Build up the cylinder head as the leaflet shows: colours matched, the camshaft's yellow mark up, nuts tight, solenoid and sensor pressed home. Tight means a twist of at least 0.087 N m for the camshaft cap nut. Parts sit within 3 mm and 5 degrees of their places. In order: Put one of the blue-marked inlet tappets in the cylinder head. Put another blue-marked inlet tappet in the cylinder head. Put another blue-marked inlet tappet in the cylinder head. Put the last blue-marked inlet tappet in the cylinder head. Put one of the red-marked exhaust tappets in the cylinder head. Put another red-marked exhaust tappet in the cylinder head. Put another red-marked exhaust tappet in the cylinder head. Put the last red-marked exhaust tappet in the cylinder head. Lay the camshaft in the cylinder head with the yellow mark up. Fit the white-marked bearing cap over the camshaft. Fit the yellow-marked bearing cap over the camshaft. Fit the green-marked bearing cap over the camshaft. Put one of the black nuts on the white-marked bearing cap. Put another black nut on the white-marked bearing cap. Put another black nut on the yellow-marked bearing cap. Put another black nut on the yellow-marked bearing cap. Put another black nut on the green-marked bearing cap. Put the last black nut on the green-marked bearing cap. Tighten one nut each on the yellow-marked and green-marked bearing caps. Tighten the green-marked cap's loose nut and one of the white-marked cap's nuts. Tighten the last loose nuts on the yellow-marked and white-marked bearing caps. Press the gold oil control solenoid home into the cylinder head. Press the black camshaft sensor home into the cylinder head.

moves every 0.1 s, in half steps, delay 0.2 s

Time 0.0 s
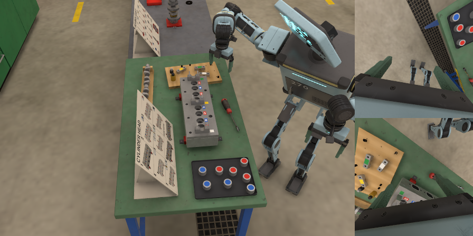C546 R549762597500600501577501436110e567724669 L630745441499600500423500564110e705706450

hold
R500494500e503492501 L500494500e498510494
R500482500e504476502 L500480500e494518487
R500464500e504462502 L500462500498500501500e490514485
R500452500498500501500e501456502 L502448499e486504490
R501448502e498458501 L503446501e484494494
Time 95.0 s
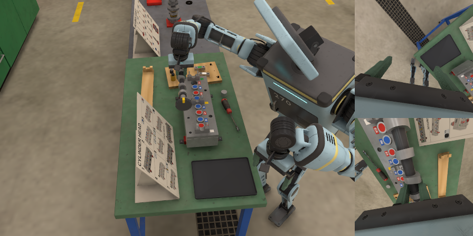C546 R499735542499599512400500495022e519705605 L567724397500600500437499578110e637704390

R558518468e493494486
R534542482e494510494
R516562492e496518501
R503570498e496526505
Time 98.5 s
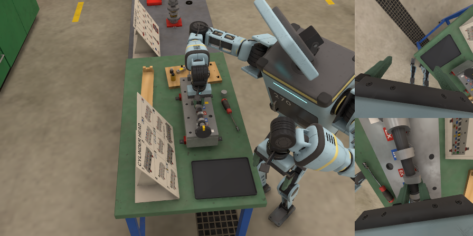C546 R516774533500600504400500493022e519716607 L567724397499600500437499578110e637704390

R501498502
R503498501
hold
R503498501
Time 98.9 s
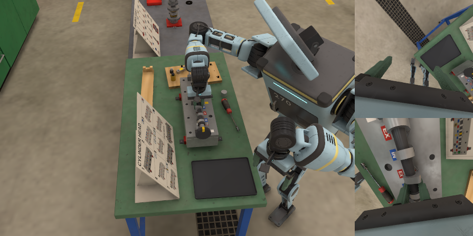C546 R516775533499600504400500493022e519717607 L568724397499600500437499578110e637704390

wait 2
R501484502
R503466501
R502438499
R500416500e504474502
R498404501e503472501
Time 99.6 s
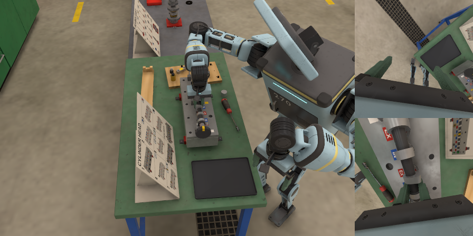C546 R516772533500600505400500493022e519716607 L567724397500600501437499578110e637704390

R494400506e505472504
R483412526e512486518
R467430548e523502538
R457458572500502500500e532520551
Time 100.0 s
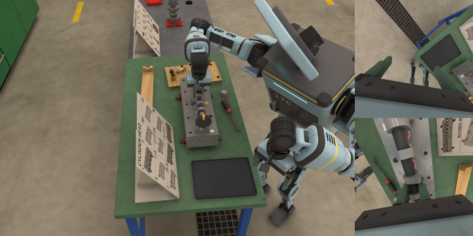C546 R515754534500600504400500493022e519711607 L567724397499600500437499578110e637704390

R449478582e538526554
R448490588503504501500
R448490588
R448488588
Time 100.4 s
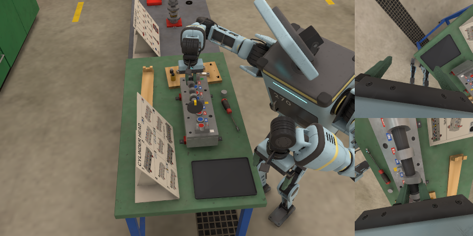C546 R506748550500600503400500492022e526715617 L567724398499600500437499578110e637704390

R448488588501504502500
R447490586
R444490586
R441494581504504502500
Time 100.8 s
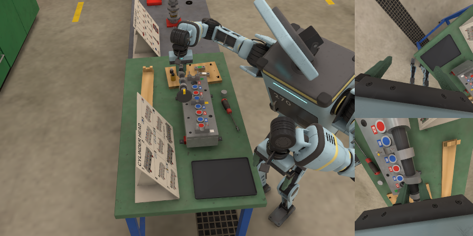C546 R495748568500600504400501493022e533721625 L567724398499600500437499578110e637704390

R435498575
R425506565
R416512551
R409518530504504502500
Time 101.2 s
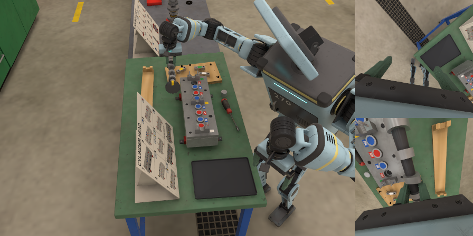C546 R481749585500600504400501494022e537723628 L567724398499600500437499578110e637704390

R407524509
R409530494
R411536485
R422548480
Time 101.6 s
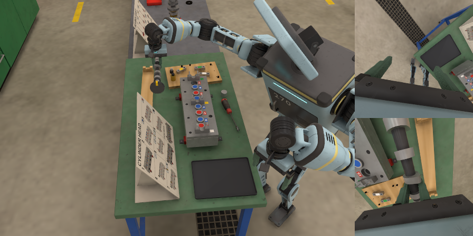C546 R462756591501600504400501496022e531720622 L567724398500600500437499578110e637704390

R435562479e458494444
R458570480504502502500e471502457
R478570481e484510472
R494562484e490514485
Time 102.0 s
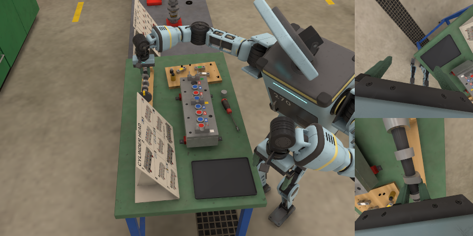C546 R447770587501600504400501496022e521718610 L567724398500600500437499578110e637704390

R501552487e494512492
R502534489e496508493
R502520492e497506495
R501504494e498504497
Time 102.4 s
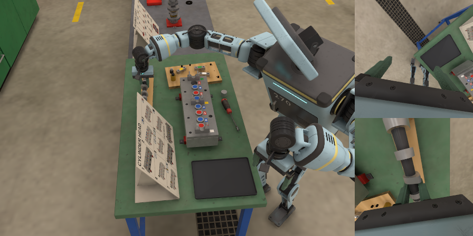C546 R445785585500600505400501497022e518721606 L567724398500600500437499578110e637704390

R502496499e499500498
Re499496498
R502490499
hold
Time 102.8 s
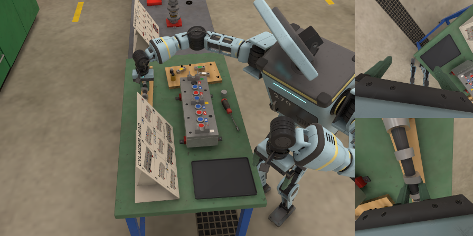C546 R445788584500600505400500497022e517722605 L567724398499600500437499578110e637704390

hold
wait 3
R503486498
hold
hold
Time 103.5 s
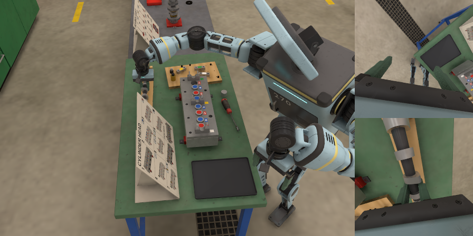C546 R445788584500600505400500497022e517722605 L567724398500600500437499578110e637704390

hold
R503494501
R503500501
R503506501
R502510499
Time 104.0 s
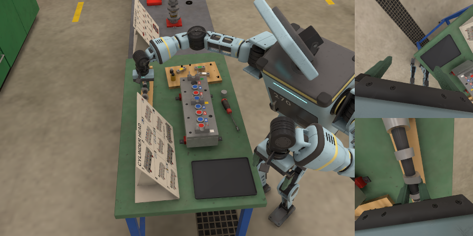C546 R445788584500600505400500497022e518722605 L567724398500600500437499578110e637704390

R502510499503500501500
R502506499
R502504499
R502502499
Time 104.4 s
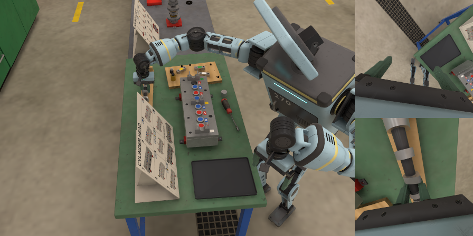C546 R445793584500600505400500497022e517723605 L567724398500600500437499578110e637704390

R502498499
R502496499
R502494499
R503494501
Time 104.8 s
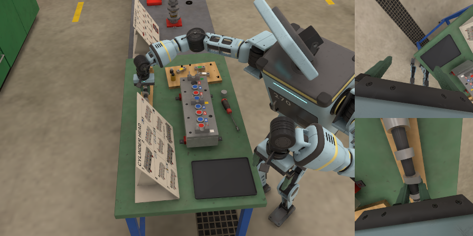C546 R445795584500600505400500497022e517724604 L567724398500600500437499578110e637704390

R503492501
R503492501
R502490499
hold
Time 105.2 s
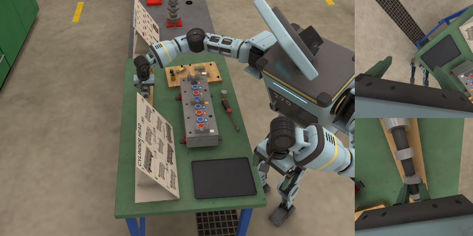C546 R445797584500600505400500498022e517724604 L567724398500600500437499578110e637704390

R502488499503498501500
hold
R502498499500500500523
hold
hold
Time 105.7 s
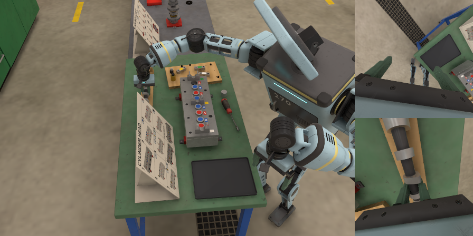C546 R445797584500600505400500497022e517724604 L567724398500600500437499578110e637704390

hold
R499500503
R501486502
R500466500
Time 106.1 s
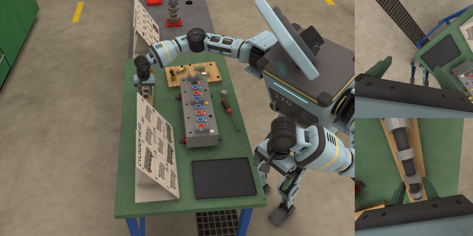C546 R445796584500600505400500497045e517724604 L568724397499600500437499578110e637704390

R500438500
R500418500
R500404500
R500400500e503468505
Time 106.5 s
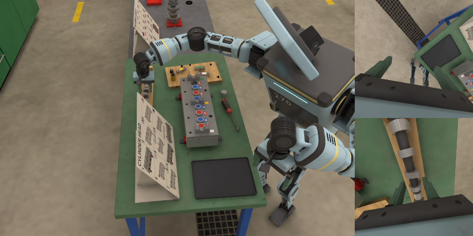C546 R445789584500600505400500497045e517723605 L568724397499600500437499578110e637704390

R499404498
R499414498
R499430498
R500446500
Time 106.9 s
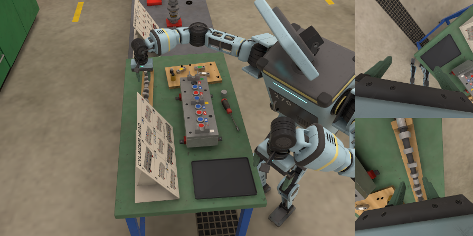C546 R445771584500600505400500497045e518717606 L568724397499600500437499578110e637704390

R500462500
R500478500
R500490500
hold
